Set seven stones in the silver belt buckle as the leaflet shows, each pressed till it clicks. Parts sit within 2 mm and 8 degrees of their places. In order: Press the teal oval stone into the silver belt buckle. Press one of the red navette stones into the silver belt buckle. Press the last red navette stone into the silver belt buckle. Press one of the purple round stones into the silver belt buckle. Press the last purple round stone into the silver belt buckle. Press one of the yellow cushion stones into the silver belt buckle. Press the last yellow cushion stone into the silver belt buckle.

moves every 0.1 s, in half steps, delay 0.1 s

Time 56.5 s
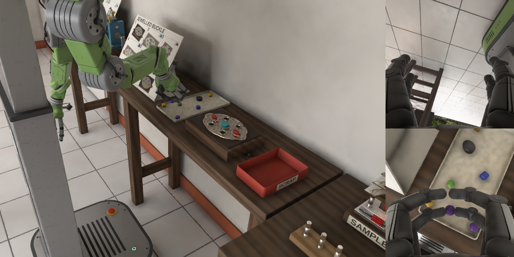C532 R486658563525585547588500453002t518489628i518507627m482515630r482485631e441591464 L337720588467594488572517433126t518574647i518426647m482426647r482574647e380595563

R500498498
hold
hold
R503486497
R508470492e496500493
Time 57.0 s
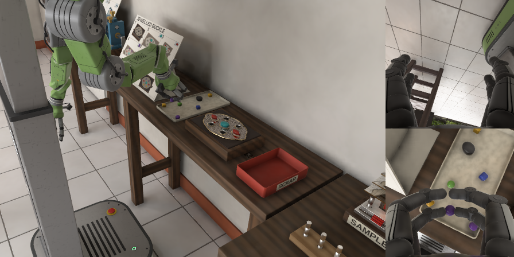C532 R486657563525585547588500452002t518489628i518507627m482515630r482485631e441591463 L337720588467594488572517433126t518574647i518426647m482426647r482574647e380595563

R526452478500504500500e493498487
R545444464500508500500e489494486
R563448451500510500500e488492490
R575460441500512498500
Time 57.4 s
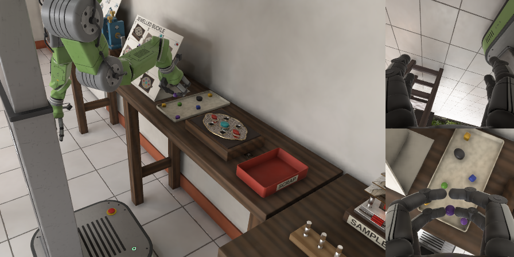C532 R491649559526585546587500450002t518489628i518507627m482515630r482485631e440590461 L337720588467594488572517433126t518574647i518426647m482426647r482574647e380596563

R583474437500514498500
R584484435500516500500
R584492435498516500500
R584498435498514498500
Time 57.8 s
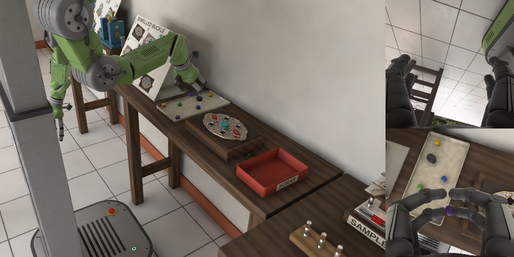C532 R508643546530585544582501443002t518489628i518507627m482515630r482485631e438589461 L337720588467594488572517433126t518574647i518426647m482426647r482574647e380595563

R586502432500514498500
R586504432500516498500
R586502432498516498500
R584502433498516498500
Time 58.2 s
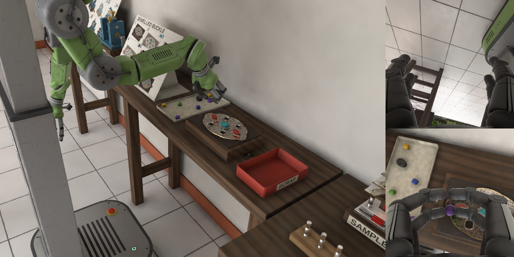C532 R525643533534585541576500435002t518489628i518507627m482515630r482485631e440589465 L337720588467594488572517433126t518574647i518426647m482426647r482574647e380595563

R584502433500514498500
R580506435500514500500
R567524449500512500500
R547542463498510498500
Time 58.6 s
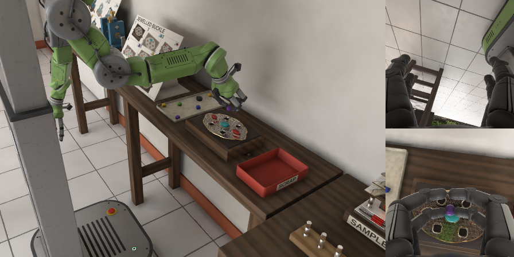C532 R543643519538585537569501428002t518489628i518507627m482515630r482485631e447589468 L337720588467594488572517433126t518574647i518426647m482426647r482574647e380595563

R524544478
R508530490
R500516498
hold
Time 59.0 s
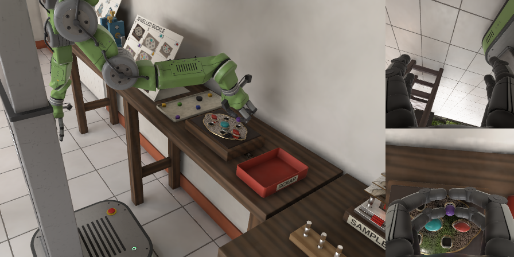C532 R550651514540585535566500425002t518489628i518507627m482515630r482485631e451590469 L337720588467594488572517433126t518574647i518426647m482426647r482574647e380595563

hold
hold
R500506498
R500514498
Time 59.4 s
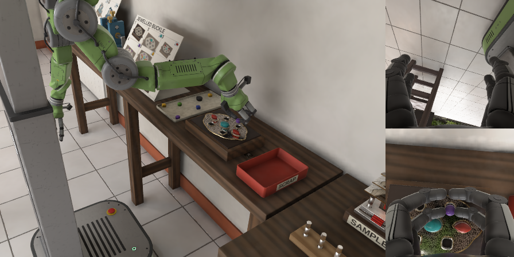C532 R549652514540585534566499425002t518489628i518507627m482515630r482485631e451590469 L337720588467594488572517433126t518574647i518426647m482426647r482574647e380595563

R500518500500500502500
R500516500
R500514500
R500512498
